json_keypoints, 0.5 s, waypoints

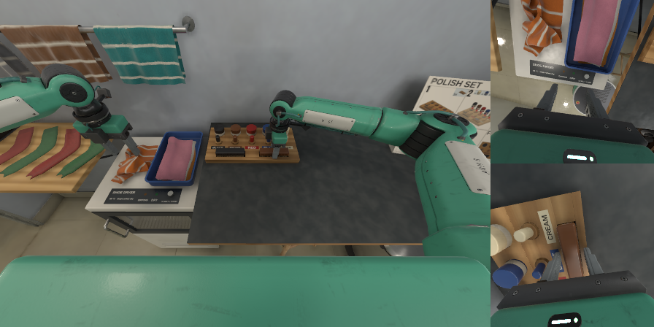R 586 -117 893, -1 0 -100, -100 0 1, 46. L 477 382 1009, 0 0 -100, 0 -100 0, 58. Base. Head 0 52. Camera 130 2 1393, 61 0 -79, 0 -100 0
{"right": {"points": [587.6, -116.7, 1012.5, 619.3, -116.9, 892.2, 553.3, -117.2, 892.9]}, "left": {"points": [477.5, 381.7, 1129.0, 477.4, 343.3, 1008.8, 477.2, 420.9, 1009.1]}, "base": [0.0, 0.0, 0.000], "head": [0.002, 0.906]}

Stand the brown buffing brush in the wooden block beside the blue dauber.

{"right": {"points": [587.4, -116.8, 1042.5, 620.8, -116.9, 922.2, 551.8, -117.2, 922.8]}, "left": {"points": [477.6, 381.3, 1128.8, 477.4, 342.9, 1008.6, 477.2, 420.5, 1008.9]}, "base": [-0.2, 0.3, 0.000]}
